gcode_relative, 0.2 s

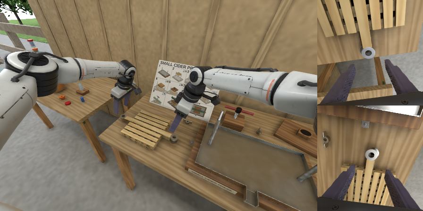R 565 98 869, 4 26 -97, -99 13 0, 70. L 608 423 839, 4 33 -94, -99 13 0, 70. Base. Head 20 38. Camera 151 30 1297, 74 27 -62, 34 -94 0

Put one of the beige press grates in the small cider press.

T1 G91 G1 X-1.2 Y-0.4 Z-18.9
T2 G91 G1 X-1.1 Y-0.5 Z-15.3
